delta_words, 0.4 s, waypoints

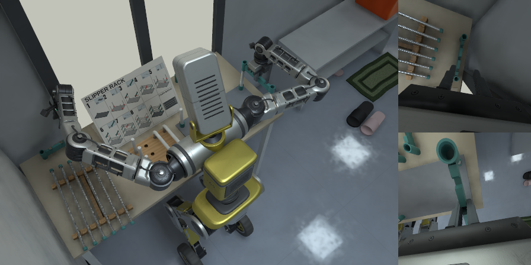R 276 1383 1176, 0 100 0, 79 0 62, 12. L -607 1364 912, -39 92 -5, -57 -20 80, 41. Base. Camera 1573, 0 85 53, 100 0 0

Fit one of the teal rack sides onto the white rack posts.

R right 0 close 12 L left 6 down 2 near 1 ccw 1 B500500500
